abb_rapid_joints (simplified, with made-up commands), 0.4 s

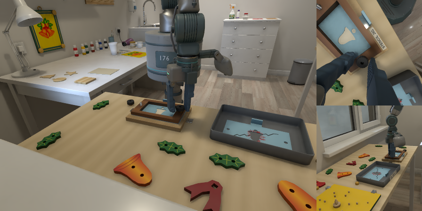R joints -15 55 97 0 28 -13, 581 148 47, 0 0 -100, -48 88 0, 38. Torso joints 252. Base. Camera 1124 206 340, -85 -24 -47, -25 97 -3
MoveAbsJ [-15.1,54.9,96.7,-0.4,28.5,-13.0], v10, fine, tool0;
g_MoveTo 38.4;
Set_torso [251.6];
Set_base [0.0,0.0,0.0];

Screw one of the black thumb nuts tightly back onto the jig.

MoveAbsJ [-14.1,54.1,99.1,-0.8,26.7,-66.7], v40, fine, tool0;
